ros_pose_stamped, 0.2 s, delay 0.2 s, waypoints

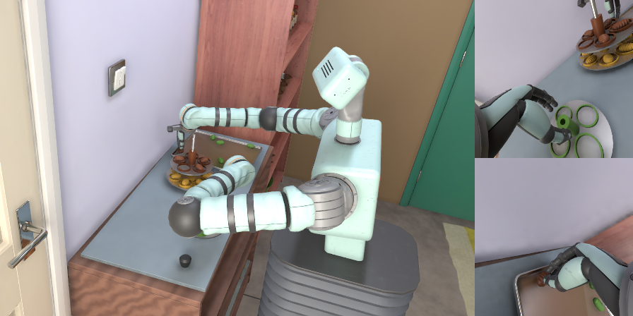R 647 -379 42, 0 1 -100, 51 -86 -1, 4, tips 13 31 104, 17 48 105, 3 48 105. L 415 8 86, 1 -14 -99, -100 -4 0, 45, tips 13 -10 104, 18 -68 105, 3 -68 105. Base. Camera 94 1142 948, 18 -85 -50, -95 -27 12
right_pose: {position: {x: 0.6468, y: -0.3787, z: 0.0422}, orientation: {x: -0.964, y: -0.265, z: -0.003, w: 0.005}}
right_gripper: {position: 0.0039}
right_thumb: {thumb_x: 0.0125, thumb_y: 0.0311, thumb_z: 0.1043}
right_index: {index_x: 0.0174, index_y: 0.0477, index_z: 0.1052}
right_middle: {middle_x: 0.0032, middle_y: 0.0475, middle_z: 0.1046}
left_pose: {position: {x: 0.4154, y: 0.0076, z: 0.0857}, orientation: {x: 0.720, y: -0.691, z: 0.053, w: 0.049}}
left_gripper: {position: 0.0449}
left_thumb: {thumb_x: 0.0127, thumb_y: -0.0104, thumb_z: 0.1045}
left_index: {index_x: 0.0178, index_y: -0.0682, index_z: 0.1054}
left_middle: {middle_x: 0.0034, middle_y: -0.0676, middle_z: 0.1048}
base: {forward: 0.0000, left: 0.0000, turn_left: 0.000}

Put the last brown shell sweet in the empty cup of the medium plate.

right_pose: {position: {x: 0.6380, y: -0.3795, z: 0.0403}, orientation: {x: -0.964, y: -0.264, z: -0.002, w: 0.005}}
right_gripper: {position: 0.0043}
right_thumb: {thumb_x: 0.0125, thumb_y: 0.0309, thumb_z: 0.1044}
right_index: {index_x: 0.0173, index_y: 0.0477, index_z: 0.1056}
right_middle: {middle_x: 0.0032, middle_y: 0.0476, middle_z: 0.1050}
left_pose: {position: {x: 0.4156, y: 0.0070, z: 0.0856}, orientation: {x: 0.718, y: -0.692, z: 0.054, w: 0.051}}
left_thumb: {thumb_x: 0.0128, thumb_y: -0.0098, thumb_z: 0.1045}
left_index: {index_x: 0.0177, index_y: -0.0679, index_z: 0.1054}
left_middle: {middle_x: 0.0034, middle_y: -0.0668, middle_z: 0.1048}
base: {forward: 0.0000, left: 0.0003, turn_left: 0.000}
